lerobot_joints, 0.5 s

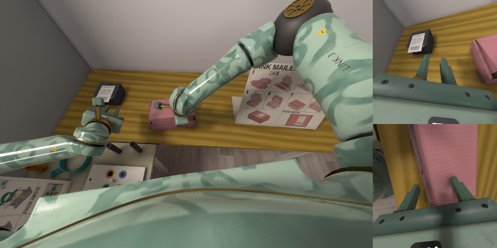R joints 101 9 -128 107 72 -60 40, 432 -9 876, 33 13 -93, 94 1 34, 71. L joints 61 61 -95 136 20 -97 93, 452 250 955, 86 10 -50, -19 -85 -50, 25. Torso joints 359. Base. Head -8 62. Camera 122 -9 1377, 47 -7 -88, -14 -99 0
{"right_j1.pos": 100.8, "right_j2.pos": 8.6, "right_j3.pos": -128.3, "right_j4.pos": 107.0, "right_j5.pos": 72.5, "right_j6.pos": -59.6, "right_j7.pos": 39.8, "right_grip.pos": 64, "left_j1.pos": 61.0, "left_j2.pos": 61.0, "left_j3.pos": -95.5, "left_j4.pos": 135.8, "left_j5.pos": 20.0, "left_j6.pos": -97.0, "left_j7.pos": 92.8, "left_grip.pos": 23, "t1.pos": 359.2, "forward.pos": 0.0, "left.pos": 0.0, "turn_left.pos": 0.0, "pan.pos": -8.1, "tilt.pos": 61.9}

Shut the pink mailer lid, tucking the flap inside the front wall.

{"right_j1.pos": 96.6, "right_j2.pos": 9.8, "right_j3.pos": -125.6, "right_j4.pos": 98.7, "right_j5.pos": 86.9, "right_j6.pos": -55.6, "right_j7.pos": 21.9, "right_grip.pos": 64, "left_j1.pos": 69.3, "left_j2.pos": 66.8, "left_j3.pos": -103.0, "left_j4.pos": 125.7, "left_j5.pos": 9.7, "left_j6.pos": -70.2, "left_j7.pos": 66.3, "left_grip.pos": 23, "t1.pos": 359.0, "forward.pos": -0.1, "left.pos": -0.1, "turn_left.pos": 0.0, "pan.pos": -8.1, "tilt.pos": 61.9}
